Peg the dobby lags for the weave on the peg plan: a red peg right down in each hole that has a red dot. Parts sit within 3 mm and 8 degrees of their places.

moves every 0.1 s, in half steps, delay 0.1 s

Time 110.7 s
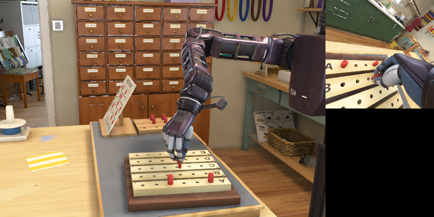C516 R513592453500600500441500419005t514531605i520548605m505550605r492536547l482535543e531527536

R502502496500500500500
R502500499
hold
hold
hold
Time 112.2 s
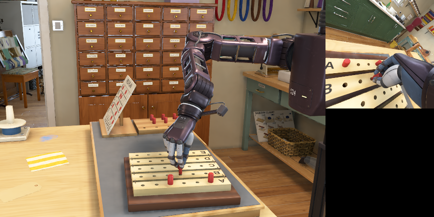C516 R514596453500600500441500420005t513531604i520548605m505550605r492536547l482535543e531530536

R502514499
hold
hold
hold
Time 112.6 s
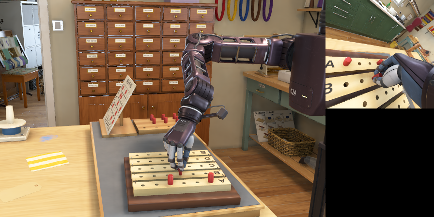C516 R514597453500600500441500419005t513531604i520547605m504550605r492536547l482535543e531531536

R502502499t500505498i499497499m500497498
R502496499t500501500i500501500m500500501
R502488499t500498500i500502500m500502500
R502480499t500496500i500504500m500504500
R501474497
R499474496m500502500
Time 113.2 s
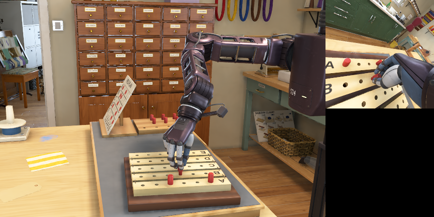C516 R513595453500600500441500420012t513527605i520551605m504553605r492536547l482535543e531528536

Rt500498500i500502500m500499500r500499503l500500502
R501494497m501499500l500499503
Rm501500500r500498504l501497504
Rt499505500i500495500m501496500r500499506l501498505
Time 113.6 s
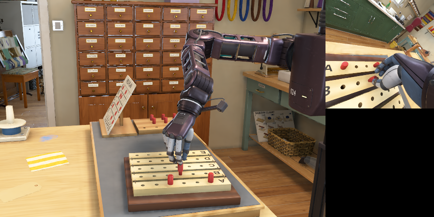C516 R513592453500600500441500419015t513525604i520553605m505553605r492535550l482534545e531527536

Ri500495500
R502498499t500505500i500495500m500495500
Rt500505500i500495500m500495500
Rt500505500i500495500m500495500
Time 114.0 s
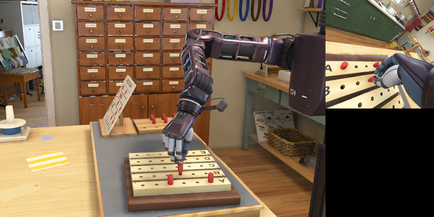C516 R513592453500600500441500419005t513530605i520548605m506548605r492534555l482533550e531527536

Rt500505500i500495500m500495500
R503502498t500502499i500498499m500499499
R503506498t501506498i499496499m499497499r500500499
R503512498t501511496i498494498m499495498r500500497l500500498
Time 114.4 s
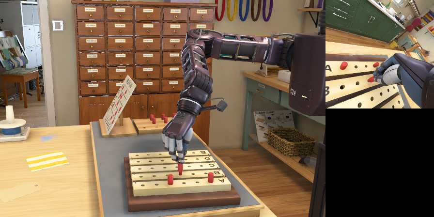C516 R513592452500600500441500419000t513535604i520543605m505544605r492534555l482533550e531527536

R502516499t501512496i498493498m499494498
R502524499l501500498
R502530499r500500498l501501498
R503530498t501506498i499497498m500498499r500500498
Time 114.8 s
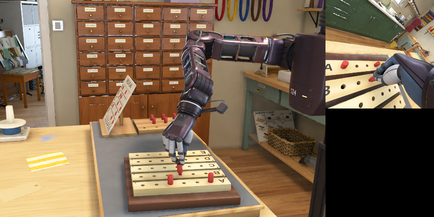C516 R513594453500600500441500419000t512537604i520541605m504542604r492534553l483533547e531529535

R501528497i499497499r500500498l500500498
R498522497r499501498l500500499
hold
Rl500501500
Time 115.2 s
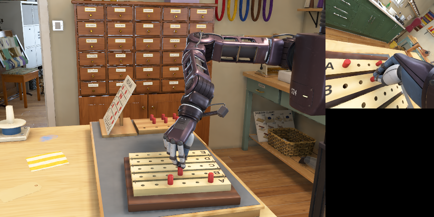C516 R514596452500600500441499420000t512536604i520541605m505541603r492534550l482533545e531530535

hold
hold
R497504499
R498486504m500499500
R499466534500508500500t501501499i500502500m501503501r500500501l500500501
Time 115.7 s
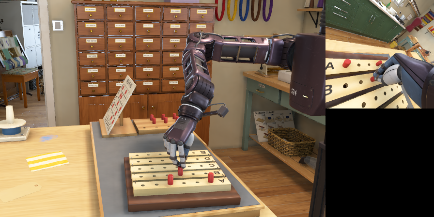C516 R513595453500600500441500420000t512537604i520541605m505542604r491535550l482534545e531529536

R505452573500518500500t501492500i501509501m501509501r500500502l500499503e506462568
R512462609500528500500t501486501i500511500m501513501r501498503l500500503e512468595
R513480628500532500500t500487501i501514501m500512501r500498503e521482611
R510494635500534500500i500511499m500507500l500500501e530494617
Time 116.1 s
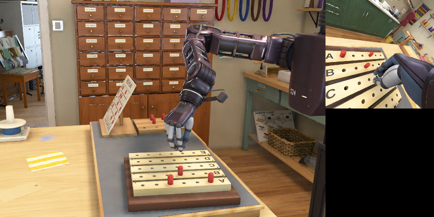C516 R514588472500600500428500430015t513525605i520551606m506555606r492533553l482534548e533524553

R510498635500534500500i500506499l500500501e540496618
R512498634502534499500r500501501e548500612
R513500635502534499500l500500501
R511500636503536501500r500501501
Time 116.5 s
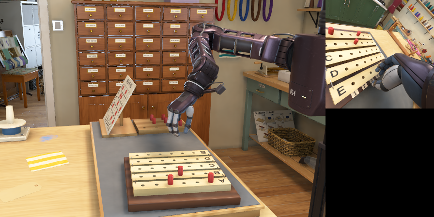C516 R516588499500600499414499449022t512522605i520557605m506557605r492533554l482534549e543524576

R511500636502536499500
R510500638502536499500l501499500
R510500635502534499500
R510500635503534501500e606518583
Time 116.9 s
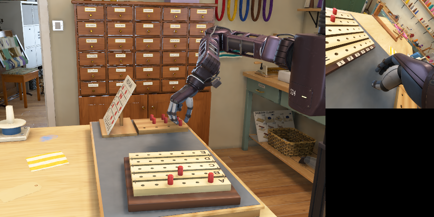C516 R518588527500600499404500472023t512522605i520557605m506557605r492534555l482533550e560528597

R510500635502534499500e614520574
R511506632502534499500e613526562
R511514632500532500500e612536550
R510524623503524501500
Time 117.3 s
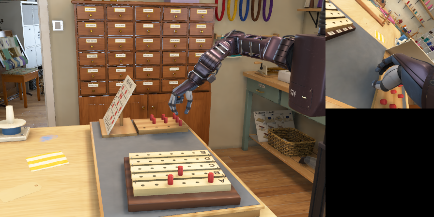C516 R519589554500600499400500494023t512522605i520557605m506557605r492534555l482533550e582533610

R509536607503516501500
R505542569
R502540535
R499524510
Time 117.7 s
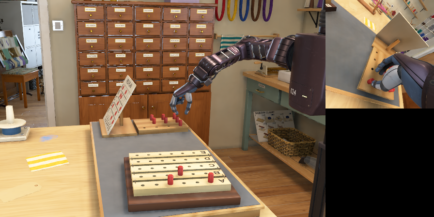C516 R521596570500600500400500501023t512522605i520557605m506557605r492534555l482533550e594537613

R498508501500500500500
R499500498
hold
hold
hold
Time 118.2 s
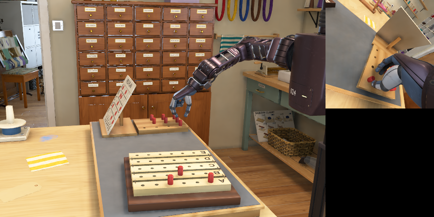C516 R520598571500600500400500501023t512522605i520557605m506557605r492534555l482533550e594537613

hold
R498498494
hold
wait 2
R502514499
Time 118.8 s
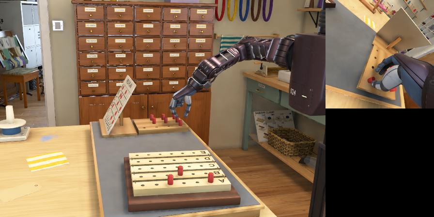C516 R520597570500600500400500501023t512522605i520557605m506557605r492534555l482533550e594537613

R502528499t500506500i500495500m500495500
R502534499
R501530497t500506500i500495500m500495500
R499522498t500506500i500495500m500495500
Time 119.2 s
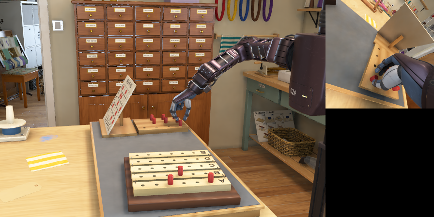C516 R520603570500600500400500501014t512526605i520553605m506553605r492534555l482533550e592537612

R499512498t500506500i500495500m500495500
R501506497t500502500i500494500m500495500
Rt501505498i500498499m500499499
Rt501510496i499497498m499497498r500500499l500500499
